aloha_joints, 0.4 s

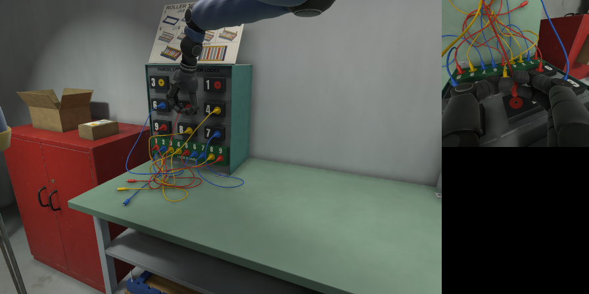R joints 86 35 -89 100 -65 -7 71, 831 -29 279, 21 34 -92, 9 93 36, 0, tips 0 -14 159, 15 4 160, -15 13 161. Torso joints 853. Base. Camera -42 -608 464, 86 40 -31, 42 -91 1
[1.497, 0.605, -1.561, 1.753, -1.142, -0.115, 1.234, 0.00, 0.000, -0.014, 0.159, 0.015, 0.004, 0.160, -0.015, 0.013, 0.161, 0.853, 0.000, 0.000, 0.000]

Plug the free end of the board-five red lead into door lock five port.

[1.498, 0.594, -1.559, 1.712, -1.137, -0.102, 1.192, 0.00, 0.000, -0.008, 0.155, 0.015, -0.001, 0.157, -0.015, 0.005, 0.157, 0.853, 0.000, 0.000, 0.000]
